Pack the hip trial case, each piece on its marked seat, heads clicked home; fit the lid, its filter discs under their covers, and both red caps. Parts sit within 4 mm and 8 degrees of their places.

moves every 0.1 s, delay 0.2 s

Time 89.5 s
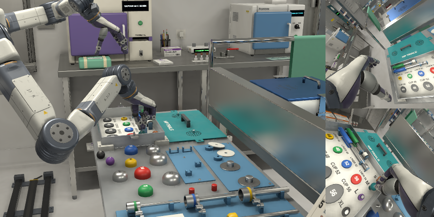C517 R480613582500600500579500561000t515541624i517553626m506544574r490540566l479539559e429593496 L448556641500600500412500453096t515512623i521394624m504394625r487393622l472396602e379522697

Rt500504499i500496499m500500497r500500497l500500498
R500503500t501504498m500500497
R500507500t501504498r500501498l500501498
R500508500r500501500l500501500
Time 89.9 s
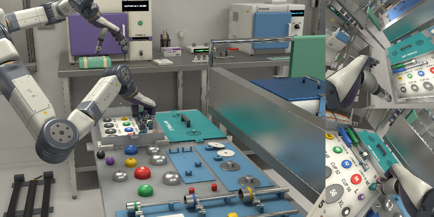C517 R480613582500600500579500561000t514542625i516553626m506544571r490540563l479539557e429593496 L448556641500600500412500453096t515512623i521394624m504394625r487393622l472396602e379522697

R500508500r500501500
R500509500t501508497i502493497
R500511500i502492497m500500501
Rt501509497
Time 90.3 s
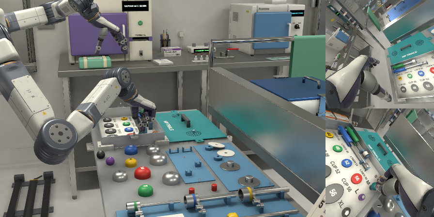C517 R481615582500600500579499561000t515541624i516552626m506544568r490541561l479540555e428593496 L448555641500600500412500453096t515512623i521394624m504394625r487393622l472396602e379522697

Rt501509498
R500502500
R499498500
R500497500i500492497
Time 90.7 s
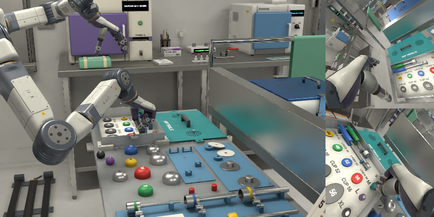C517 R481616582500600500579499561000t515541624i518552625m506544569r490541561l478540555e427594496 L448556641500600500412500453096t515512623i521394624m504394625r487393622l472396602e379522697

Rt501509497i500491497m500500499
Rt501511496i501489496r500500499l500500499
Rt502512496i502488496m500500498
R500498499t502513495i502487495m500500498r500501498l500500498
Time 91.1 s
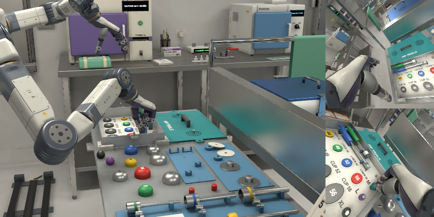C517 R481615582500600500579500561000t515542625i517552626m506544569r490541561l478540555e428593496 L449556641500600500412500453096t515512623i521394624m504394625r487393622l472396602e379522697

R498489496t502514495i502486494
R495480490500501500500t502513496i502487495m500500499
R488480476500503500500t502504498i501495498m500500501r500500501l501500501
R481486461500504500500t501489500i499510501m500500505r500499504l500500503
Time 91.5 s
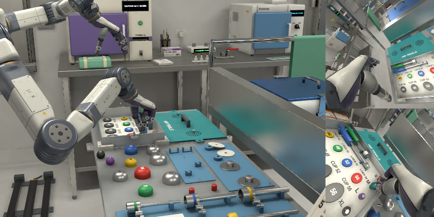C517 R480613581500600500579500561000t514542624i516552626m506544567r490542559l478540554e428593495 L449556641500600500412500453096t515512623i521394624m504394625r487393622l472396602e379522697

R477493453500505500500t501479500i499522501m500500507r500500504l500499503e472483455
R477497452500506500500t501479500i499521500r500500504e467480454
R477500454500506500500t500486500m500500503r500500502l500500502e463477455
R478502455499506501500r500500502e459479460
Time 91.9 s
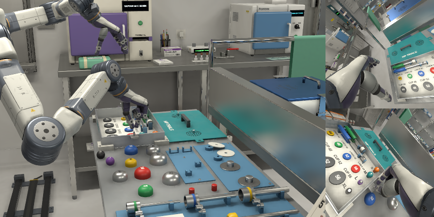C517 R473607567501600500582499557002t515534624i516560626m506544571r490541562l478540556e422587481 L448556641500600500412500453096t515512623i521394624m504394625r487393622l472396602e379522697

R478508455499505501500i500501500m500500501r500499501e448491471
R479514456500505500500r500499501l501500501
R481520466500504500500r500499501
R483524478t500501500i499499500
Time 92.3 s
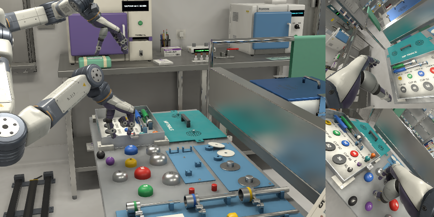C517 R464608548500600500587500550023t515521624i515574626m506544574r490541565l478540558e403580465 L448556641500600500412500453096t515512623i521394624m504394625r487393622l472396602e379522697

R489519492l500499501
R494512498
hold
hold
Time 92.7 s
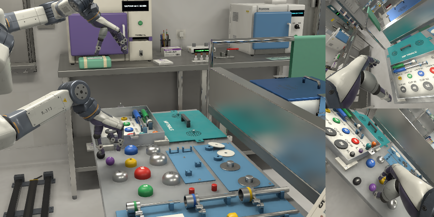C517 R457616538500600501588499547022t515521624i515573626m506544574r490540566l479540558e385581462 L448556641500600500412500453096t515512623i521394624m504394625r487393622l472396602e379522697

hold
R500508500
R499515501
R499516501
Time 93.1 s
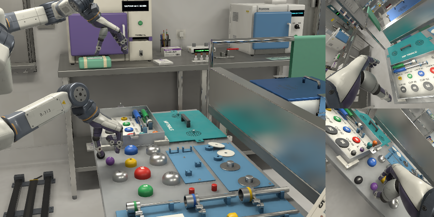C517 R457617538500600500588500547022t515521624i515573626m506544574r490540566l478539559e384581462 L448556641500600500412500453096t515512623i521394624m504394625r487393622l472396602e379522697

R500513500t500505500i500493499
R500509500
R500505500i500493500
Rt500504500i500495500
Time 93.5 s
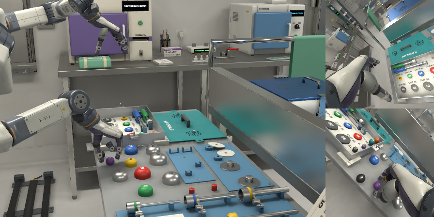C517 R457623538500600500588500547021t515522624i515572626m506544574r490540566l478539559e382583463 L448556641500600500412500453096t515512623i521394624m504394625r487393622l472396602e379522697

Rt500504500i501496500
Rt500499500i500498500
Rt500506498i501493498m500500499
Rt501512497i502486496m500500497r500500497l501501498
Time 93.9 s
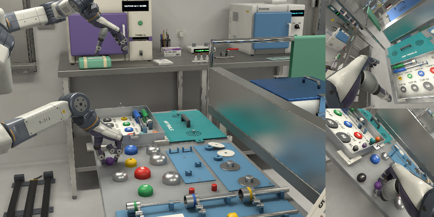C517 R457624538500600500588500547013t515527625i515566626m507544574r490540566l478539559e382584463 L448556641500600500412500453096t515512623i521394624m504394625r487393622l472396602e379522697

Rt502518495i503483494
Rm500500497l501501497
Ri502484495m500500497r500500497l500500498
Rt502518495m500500497l500500498
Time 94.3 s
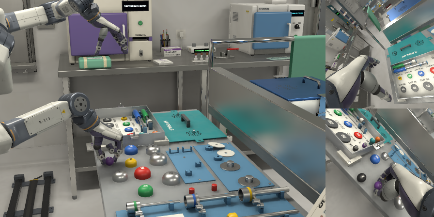C517 R457624538500600500588500547012t515527624i516563625m507544572r490540564l479540558e382584463 L448556641500600500412500453096t515512623i521394624m504394625r487393622l472396602e379522697

R500499500m500500497r500500497l500500498
R500496500m500500497r500500497l500501498
R502488500
R504480501m500500497r500501497l500501498
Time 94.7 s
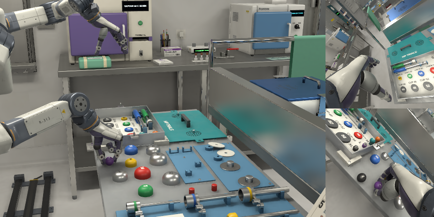C517 R457624538500600500588500547011t515527624i515563625m507544569r490540561l479540555e382583463 L448556641500600500412500453096t515512623i521394624m504394625r487393622l472396602e379522697

R512470508
R518465518m500500497l500501498
R518470532m500501498r499501499l500501498
R513480544
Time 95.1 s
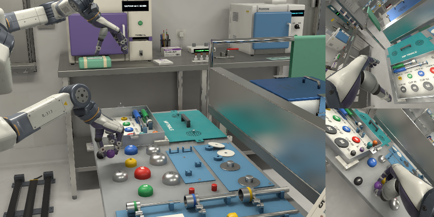C517 R459616539500600500588499547011t515527624i515563625m507544565r491541558l478541553e387582462 L448556641500600500412500453096t515512623i521394624m504394625r487393622l472396602e379522697

R510489550
R508496552m500500499r500501499
R508502553
R508508551500500500500
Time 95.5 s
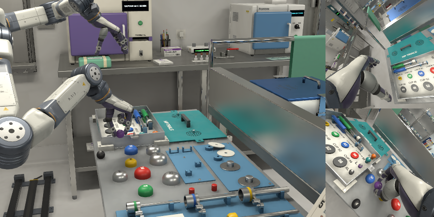C517 R465607556500600500589500547012t515527624i515563625m507545563r490542557l478542551e411584471 L449556641500600500412500453096t515512623i521394624m504394625r487393622l472396602e379522697

R507515541
R505520527
R502517513
R500510504
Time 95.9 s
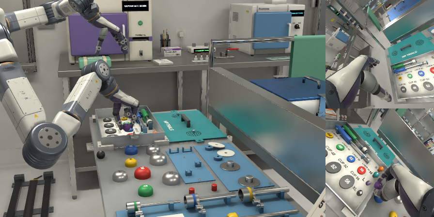C517 R468610576500600499589500546012t515527624i515563625m507545562r490542556l478542551e422595492 L449556641500600500412500453096t515512623i521394624m504394625r487393622l472396602e379522697

hold
hold
hold
R501503500
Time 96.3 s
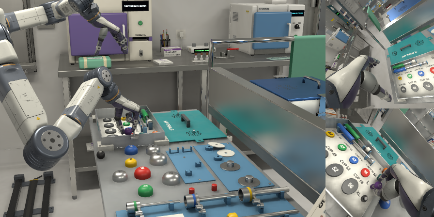C517 R468615579500600500588500547012t515527624i515563625m507545562r490542556l478542551e421597494 L448556641500600500412500453096t515512623i521394624m504394625r487393622l472396602e379522697

R501505501501500500500
R500506501
R500506500
R500506500
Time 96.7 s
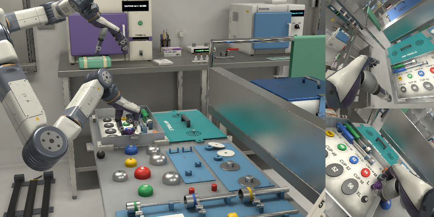C517 R469617580500600501588500547012t515527624i515563625m507545562r490542556l478542551e421597494 L448556641500600500412500453096t515512623i521394624m504394625r487393622l472396602e379522697

R500504500
hold
hold
R500503500
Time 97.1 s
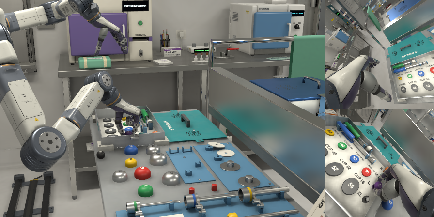C517 R469618580500600501588500547012t515527624i515563625m507545562r490542556l478542551e420598494 L448556641500600500412500453096t515512623i521394624m504394625r487393622l472396602e379522697

R500505500
R500505500
R500506500
hold
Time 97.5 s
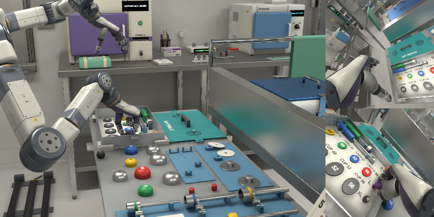C517 R468619580500600501588499547011t515527624i515563625m507545562r490542556l478542551e420598494 L448556641500600500412500453096t515512623i521394624m504394625r487393622l472396602e379522697

Rt502513497i502489497
R500502500t501504499i501496499
R500501500t500499500i500501500
R500500500t500497500i500503500
R500499500t500496500i500503500
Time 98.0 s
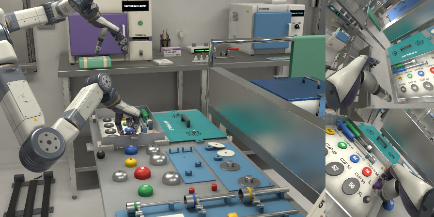C517 R468619580500600501589499547012t515527624i515564625m507545562r490542556l478542551e419598494 L448556641500600500412500453096t515512623i521394624m504394625r487393622l472396602e379522697

R501491499t500497500
R501484498t500505500i500498500m499499512r500498510l501497509
R501484498t500508499i500494499m499499511l501497508
R500489499t500505500i500497500m499499510l501498508
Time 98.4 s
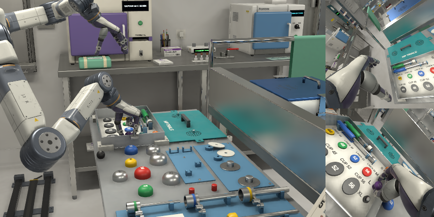C517 R469618580500600501589500547017t515524624i515567625m507545562r490542556l478542551e420598494 L448556641500600500412500453096t515512623i521394624m504394625r487393622l472396602e379522697

R500493500t500504499i500496499l500500502
Rt500509498i501491498m500500498r500500498l500500499
Rt500501500i500498500m500501500r500499500l500500501
Rt501505499i501495499m500501498r500500498l500500498
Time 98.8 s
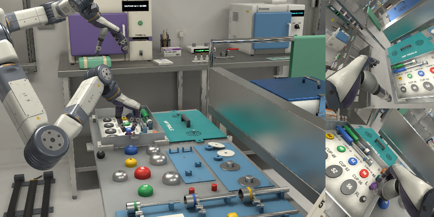C517 R469613579500600501589500547009t515530624i515563625m506543574r490540566l479539559e422597494 L448556641500600500412500453096t515512623i521394624m504394625r487393622l472396602e379522697

Rt500499502i500501502m500500502r500500502l500500501
Ri500499501
Rt499501501i499499501
Rt500504500i500496500
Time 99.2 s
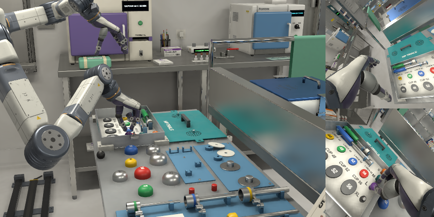C517 R469613579500600501589500547002t516534623i516558624m506544572r490540564l479539558e422597495 L448556641500600500412500453096t515512623i521394624m504394625r487393622l472396602e379522697

Rt500505500i500495500
Rt500505500i501495500
Rt500504500i501495500
Rt500505500
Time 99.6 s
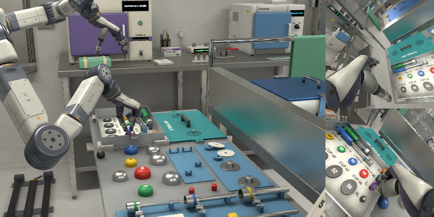C517 R469613579500600501589500547000t515537624i516556626m506543574r490540566l478539559e422597494 L448556641500600500412500453096t515512623i521394624m504394625r487393622l472396602e379522697

Rt500504499i500496499
Rt501511496i502488496m500500498r500500498l500500498
Rt501511496m500500497r500500497l501500497
Rt500505498i501494498m500500497
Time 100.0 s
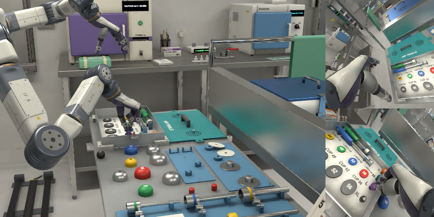C517 R469613579500600501589500547000t515540625i517553626m506543574r490540566l478539559e422597495 L448556641500600500412500453096t515512623i521394624m504394625r487393622l472396602e379522697

Rt500505499m500500497r500500497l501501497
R500502500t500504499i500496499m500500497r500500497
R500505500t500504499i500499500m500500498r500501498l500501499
R500507500t500504499i500501500m500500501r500501501l500500502
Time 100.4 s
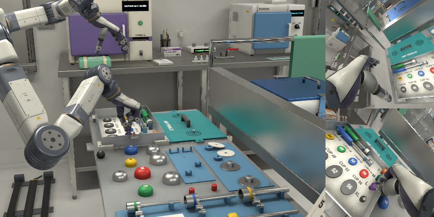C517 R469613579500600501589500547000t515540625i517550625m506543571r490540563l479539556e422597494 L448556641500600500412500453096t515512623i521394624m504394625r487393622l472396602e379522697

R500508500t501507498i501496499l500500502
R500508500t501509497i501494498m500500501r500500501l500500501
R500510500t501508498
R501510500t502520492i503482492m500501498r500500498l500500498
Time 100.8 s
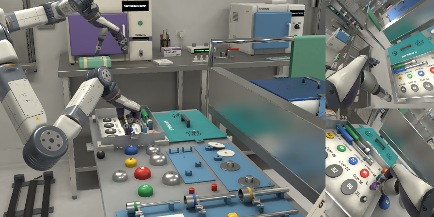C517 R469615579500600501589499547000t515540625i517551625m506543570r490541563l479540557e421597494 L448556641500600500412500453096t515512623i521394624m504394625r487393622l472396602e379522697

Rt502514496i502486495m500500497r500500497
R500503500t502510497i502490496l500500498
R500498500m500500499r500501499
R500497500t501504499i500498499m500500501r500500501l501500500
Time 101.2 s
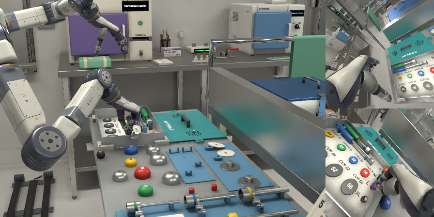C517 R469616579501600501588499547000t514541624i517551625m506544569r490541561l479540555e421597494 L448556641500600500412500453096t515512623i521394624m504394625r487393622l472396602e379522697

Rt501503499i499501500m500500503r500500503l501499502
Rm500500504r500499504l500499504
Rt501504499m500500504r500499504
Rm500500503l500500503
